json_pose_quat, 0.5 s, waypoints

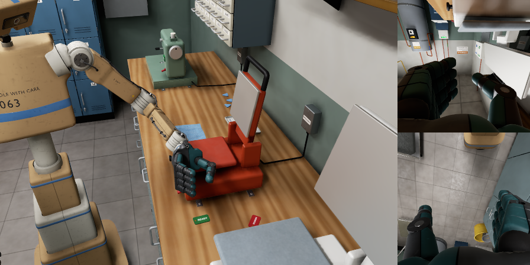R 662 -241 214, 0 0 -100, 0 100 0, 156, tips 0 -96 181, 43 93 184, 14 93 184, -14 93 184, -43 93 184. L 644 492 253, 99 -10 6, 10 99 -2, 37, tips 0 34 180, 43 -28 183, 14 -28 183, -14 -28 183, -43 -28 183. Camera 1400 131 1002, -75 36 -55, 44 90 -1
{"right": {"position": [0.662, -0.241, 0.214], "rotation": [0.001, 0.000, -1.000, 0.002], "gripper": 0.156, "thumb": [0.000, -0.096, 0.181], "index": [0.043, 0.093, 0.184], "middle": [0.014, 0.093, 0.184], "ring": [-0.014, 0.093, 0.184], "little": [-0.043, 0.093, 0.184]}, "left": {"position": [0.644, 0.492, 0.253], "rotation": [0.728, 0.029, 0.683, -0.042], "gripper": 0.037, "thumb": [0.000, 0.034, 0.180], "index": [0.043, -0.028, 0.183], "middle": [0.014, -0.028, 0.183], "ring": [-0.014, -0.028, 0.183], "little": [-0.043, -0.028, 0.183]}}

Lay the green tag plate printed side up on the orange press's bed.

{"left": {"position": [0.658, 0.494, 0.238], "rotation": [0.696, -0.063, 0.715, -0.037], "thumb": [0.000, 0.033, 0.180], "index": [0.043, -0.029, 0.183], "middle": [0.014, -0.029, 0.183], "ring": [-0.014, -0.029, 0.183], "little": [-0.043, -0.029, 0.183]}}
